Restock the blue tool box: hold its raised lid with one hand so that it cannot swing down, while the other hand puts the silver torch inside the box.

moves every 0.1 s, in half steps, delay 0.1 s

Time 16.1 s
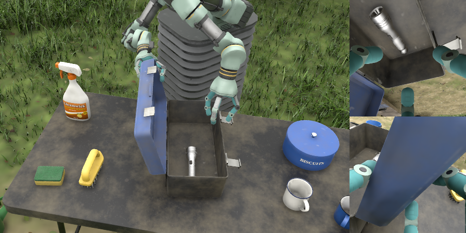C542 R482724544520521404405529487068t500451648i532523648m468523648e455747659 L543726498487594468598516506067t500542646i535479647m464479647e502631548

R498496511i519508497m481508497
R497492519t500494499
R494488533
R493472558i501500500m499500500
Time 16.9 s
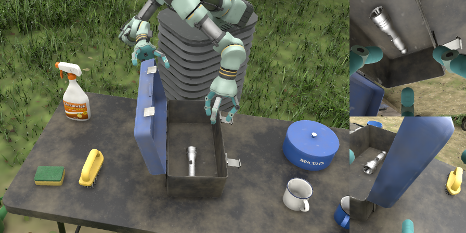C542 R479718557520521404405529487133t500425647i565538647m435537647e451746668 L543726498487594468599516506067t500542646i535479647m464479647e502631548

R504456534e505502491
R504476517e491492498
R500488508500500500500
hold
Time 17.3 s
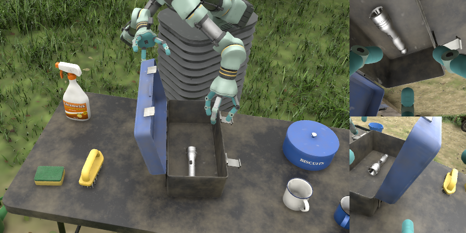C542 R480709564520521404405529487133t500425647i565538647m435537647e452746667 L543726498487594468598516506067t500542646i535479647m464479647e502631548

hold
hold
hold
hold
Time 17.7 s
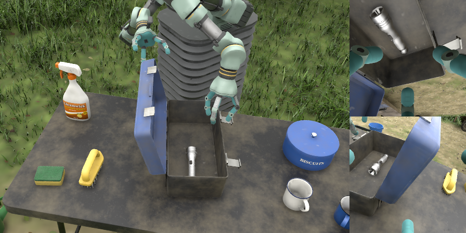C542 R480709564520521404405529487133t500425647i565538647m435537647e452746668 L543726499487594468599516506067t500542646i535479647m464479647e502631548

hold
hold
hold
hold
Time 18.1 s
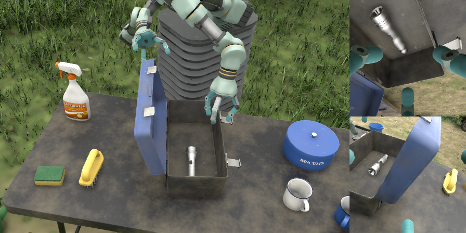C542 R480709564520521404405529487133t500425647i565538647m435537647e452746668 L543726498487594468598516506067t500542646i535479647m464479647e502631548

hold
hold
hold
hold
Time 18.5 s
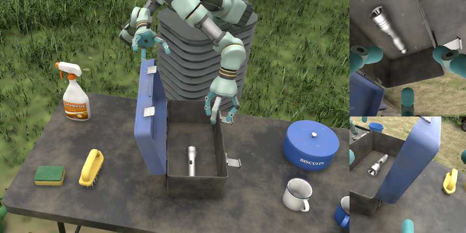C542 R480709564520521404405529487133t500425647i565538647m435537647e452746668 L543726498487594468599516506067t500542646i535479647m464479647e502631548

done
